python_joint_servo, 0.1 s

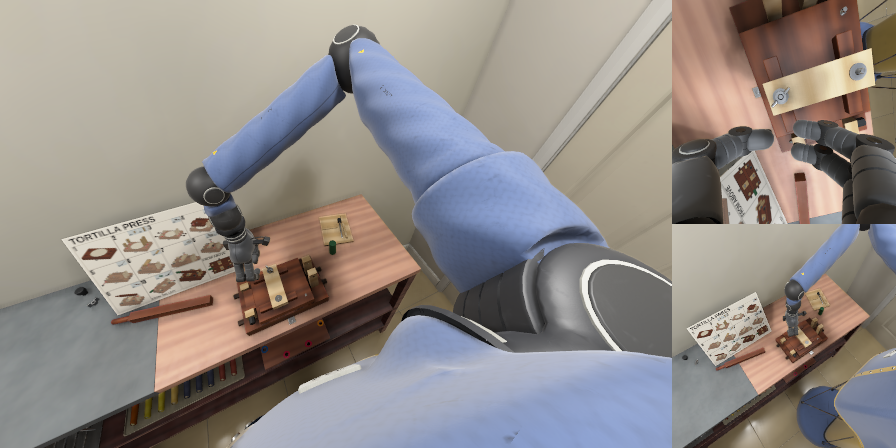R joints 100 17 -118 115 -64 -2 31, 610 5 1016, 0 -1 -100, -90 44 0, 21, tips 0 -23 159, 15 20 160, -15 20 160. Torso joints 890. Base. Head -30 49. Camera 126 -43 1702, 57 -33 -75, -50 -87 0
arm.servo_j([1.739, 0.302, -2.061, 2.013, -1.115, -0.038, 0.548])
arm.gripper.move(0.021)
arm.move_thumb(0.000, -0.023, 0.159)
arm.move_index(0.015, 0.020, 0.160)
arm.move_middle(-0.015, 0.020, 0.160)
torso.move(0.890)
base.move(0.000, 0.000, 0.000)
head.move(-0.520, 0.850)

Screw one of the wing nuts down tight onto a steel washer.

arm.servo_j([1.757, 0.304, -2.084, 2.026, -1.092, -0.037, 0.274])
arm.gripper.move(0.018)
arm.move_thumb(0.000, -0.022, 0.158)
arm.move_index(0.015, 0.019, 0.160)
arm.move_middle(-0.015, 0.019, 0.160)
